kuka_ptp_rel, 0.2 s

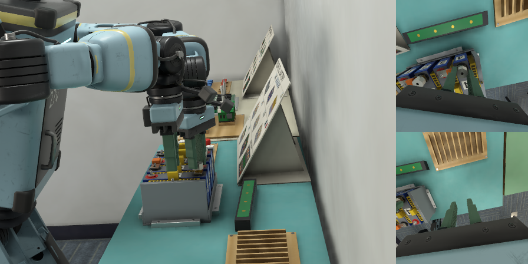R joints 124 70 -110 124 93 -85 -121, 376 -330 208, 0 -2 -100, -10 -99 2, 24. L joints 102 -5 -98 79 -92 82 -130, 419 -106 133, 0 0 -100, -57 -82 0, 25. Torso joints 484. Base. Camera 440 -1474 572, -1 97 -26, 100 -1 -9

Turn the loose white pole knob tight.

L: PTP_REL {A1 0.08, A2 0.01, A3 -0.11, A4 0.02, A5 0.10, A6 -0.10, A7 -22.80}
L: GRIP(18.8)
